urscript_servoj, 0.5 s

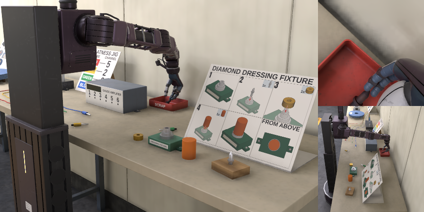R joints 82 1 -111 39 -83 65 -141, 588 -4 905, -50 0 -87, 87 0 -50, 32, tips 13 17 104, 20 62 106, 5 62 106, -8 34 56, -18 33 50. Torso joints 734. Base. Camera -733 -1237 1322, 69 68 -25, 70 -71 0
servoj([1.4284, 0.0253, -1.9397, 0.6785, -1.4504, 1.1277, -2.4588])
rq_move(153)
set_thumb([0.013, 0.017, 0.104])
set_index([0.020, 0.062, 0.106])
set_middle([0.005, 0.062, 0.106])
set_ring([-0.008, 0.034, 0.056])
set_little([-0.018, 0.033, 0.050])
set_torso([0.734])
set_base([0.000, 0.000, 0.0000])

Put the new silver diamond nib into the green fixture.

servoj([1.6817, 0.2376, -1.9805, 1.2727, -1.5810, 1.1046, -2.0679])
set_thumb([0.013, 0.017, 0.105])
set_index([0.020, 0.061, 0.106])
set_middle([0.005, 0.062, 0.105])
set_ring([-0.008, 0.034, 0.055])
set_little([-0.017, 0.033, 0.050])
